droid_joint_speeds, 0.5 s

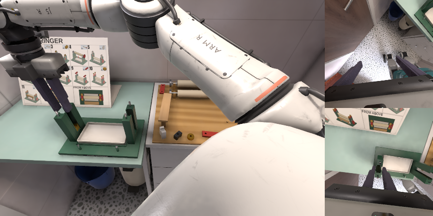R joints 110 8 -113 49 -61 89 87, 594 -102 1028, -1 0 -100, -77 -63 0, 26. L joints -12 129 43 110 135 -97 42, 335 286 1176, 0 0 -100, 0 -100 0, 128. Torso joints 359. Base. Head -48 42. Camera 126 -62 1335, 50 -55 -67, -74 -67 0

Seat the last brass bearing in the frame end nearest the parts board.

[0.17, -0.06, 0.08, -0.21, 0.06, 0.28, -0.10, 0.80, 0.00, 0.00, 0.00, 0.00, 0.00, 0.00, 0.00, 0.00, 0.000, 0.000, 0.000, 0.000, 0.00, 0.00]
